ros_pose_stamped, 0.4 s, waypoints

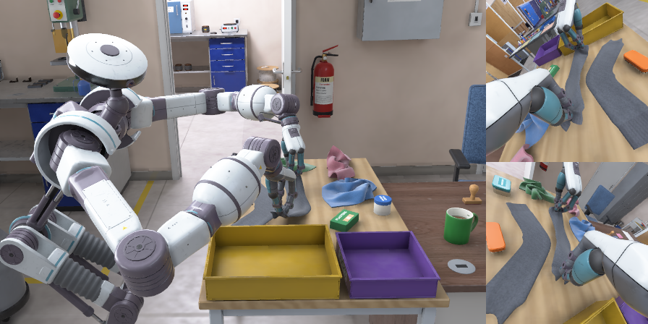R 694 -164 77, 0 -1 -100, 63 77 -1, 0, tips 19 50 153, 32 57 153, 5 63 155. L 753 112 79, 0 0 -100, -33 95 0, 0, tips 20 -47 153, 32 -60 154, 6 -61 154. Base. Camera 621 -1490 757, -3 93 -37, 100 2 -3
right_pose: {position: {x: 0.6939, y: -0.1635, z: 0.0771}, orientation: {x: 0.337, y: 0.941, z: -0.003, w: 0.000}}
right_gripper: {position: 0.0000}
right_thumb: {thumb_x: 0.0195, thumb_y: 0.0503, thumb_z: 0.1531}
right_index: {index_x: 0.0318, index_y: 0.0566, index_z: 0.1530}
right_middle: {middle_x: 0.0049, middle_y: 0.0634, middle_z: 0.1546}
left_pose: {position: {x: 0.7528, y: 0.1118, z: 0.0786}, orientation: {x: -0.165, y: 0.986, z: 0.000, w: 0.001}}
left_gripper: {position: 0.0000}
left_thumb: {thumb_x: 0.0205, thumb_y: -0.0466, thumb_z: 0.1533}
left_index: {index_x: 0.0316, index_y: -0.0602, index_z: 0.1542}
left_middle: {middle_x: 0.0061, middle_y: -0.0612, middle_z: 0.1538}
base: {forward: 0.0000, left: 0.0000, turn_left: 0.000}

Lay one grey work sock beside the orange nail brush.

right_pose: {position: {x: 0.6472, y: -0.1575, z: 0.1011}, orientation: {x: 0.329, y: 0.944, z: -0.003, w: -0.001}}
right_thumb: {thumb_x: 0.0253, thumb_y: 0.0782, thumb_z: 0.1406}
right_index: {index_x: 0.0280, index_y: 0.0422, index_z: 0.1461}
right_middle: {middle_x: 0.0066, middle_y: 0.0524, middle_z: 0.1491}
left_pose: {position: {x: 0.7012, y: 0.1190, z: 0.1012}, orientation: {x: -0.174, y: 0.985, z: 0.001, w: 0.000}}
left_gripper: {position: 0.0005}
left_thumb: {thumb_x: 0.0244, thumb_y: -0.0761, thumb_z: 0.1414}
left_index: {index_x: 0.0281, index_y: -0.0416, index_z: 0.1459}
left_middle: {middle_x: 0.0067, middle_y: -0.0534, middle_z: 0.1496}
